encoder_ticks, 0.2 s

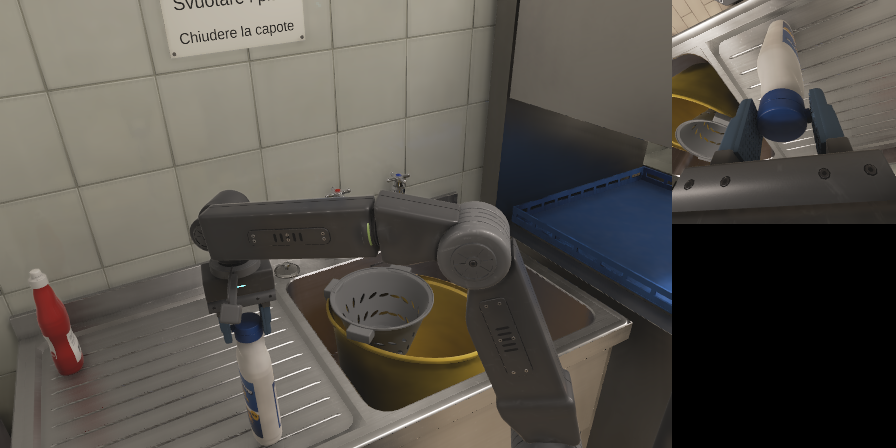R joints -50 16 82 2 83 59, 308 304 535, -3 0 -100, 15 99 0, 46. Camera -319 418 1038, 81 -35 -48, -42 -91 -5
1474,2225,2982,2067,2997,2719,46

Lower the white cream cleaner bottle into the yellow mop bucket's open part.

1542,2168,3049,2066,2988,2686,42
